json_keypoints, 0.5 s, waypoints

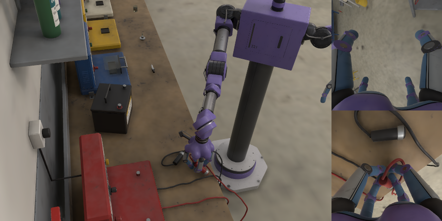R 812 -154 37, 10 -3 -99, -47 88 -7, 17, tips 0 -17 179, 16 0 179, 0 20 179, -19 0 179. L 475 416 384, 55 20 -81, 10 -98 -18, 195, tips 0 110 179, 110 0 179, 0 -110 179, -110 0 179. Camera 1775 34 1355, -67 -24 -70, -37 93 3
{"right": {"points": [800.3, -150.1, 156.1, 820.4, -169.9, 38.0, 803.1, -137.4, 35.4], "thumb": [0.0, -16.9, 178.8], "index": [16.1, 0.0, 179.1], "middle": [0.4, 19.6, 179.1], "ring": [-18.6, -0.4, 179.2]}, "left": {"points": [408.3, 392.5, 481.5, 485.0, 311.0, 365.4, 464.1, 522.0, 403.2], "thumb": [0.0, 109.8, 178.8], "index": [109.9, 0.0, 178.8], "middle": [0.0, -109.9, 178.8], "ring": [-109.9, 0.0, 178.8]}}

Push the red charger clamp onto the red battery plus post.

{"right": {"points": [793.2, -161.6, 194.5, 809.0, -174.0, 75.8, 799.7, -156.3, 74.4], "thumb": [0.0, -7.1, 179.1], "index": [5.6, 0.4, 179.7], "middle": [-0.3, 9.6, 179.4], "ring": [-20.2, -0.4, 178.5]}, "left": {"points": [408.2, 392.4, 481.6, 484.9, 310.9, 365.5, 464.0, 521.9, 403.3]}}
